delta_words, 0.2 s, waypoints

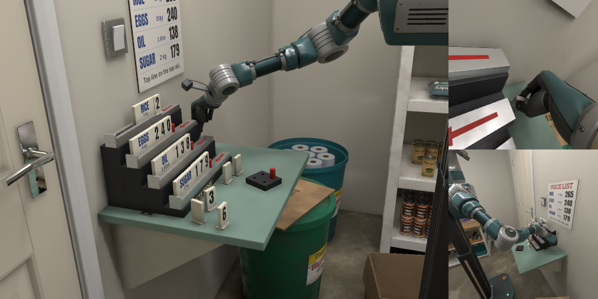R -107 463 1310, -22 98 -2, -38 -7 92, 0, tips 14 31 125, 18 50 125, 6 44 67, -9 40 60, -21 40 54. Base. Camera 1331, -1 37 93, 100 4 0

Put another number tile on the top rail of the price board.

R up 43 near 3 ccw 1 close 1t502514496i500493497m500500498r500500498l500501499 B500500500
